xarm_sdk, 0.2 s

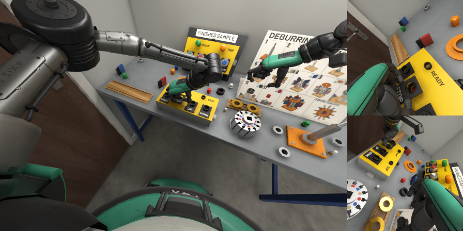R 541 -275 142, 0 1 -100, 36 93 1, 32, tips 16 15 109, 16 79 109, 6 44 74, -10 41 65, -22 39 59. L 477 47 74, 0 1 -100, -29 -96 -1, 25, tips 17 -20 107, 17 -73 108, 6 -45 63, -10 -42 56, -22 -42 51. Base. Head 9 49. Camera 121 11 463, 56 10 -82, 15 -99 -2
right.set_servo_cartesian([541.1, -274.5, 142.4, 179.6, 0.0, 159.2])
right.set_gripper_position(280)
right.move_thumb(15.6, 14.7, 108.5)
right.move_index(15.9, 79.0, 109.2)
right.move_middle(6.1, 43.6, 74.0)
right.move_ring(-9.8, 40.7, 65.5)
right.move_little(-21.6, 39.4, 59.4)
left.set_servo_cartesian([477.1, 46.9, 74.0, -179.4, 0.0, -17.1])
left.set_gripper_position(218)
left.move_thumb(16.9, -19.6, 106.6)
left.move_index(16.9, -73.5, 107.8)
left.move_middle(6.2, -45.0, 62.9)
left.move_ring(-9.6, -42.0, 56.1)
left.move_little(-21.8, -41.9, 51.0)
base.move(0.0, 0.0, 0.0)
head.move(8.5, 49.2)

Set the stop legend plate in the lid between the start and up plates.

right.set_servo_cartesian([541.4, -274.0, 142.5, 179.6, 0.0, 159.2])
right.set_gripper_position(282)
right.move_thumb(15.4, 14.7, 108.5)
right.move_index(16.0, 78.6, 109.2)
right.move_middle(6.2, 43.7, 74.1)
right.move_ring(-9.8, 40.8, 65.7)
right.move_little(-21.5, 39.0, 59.5)
left.set_servo_cartesian([477.0, 47.5, 71.5, -179.6, 0.1, -17.1])
left.set_gripper_position(83)
left.move_thumb(16.8, -23.0, 105.5)
left.move_index(17.5, -69.0, 106.4)
left.move_middle(6.2, -45.1, 62.9)
left.move_ring(-9.7, -42.2, 56.1)
left.move_little(-21.2, -41.1, 51.5)
base.move(0.0, -0.1, 0.0)
head.move(8.5, 49.1)
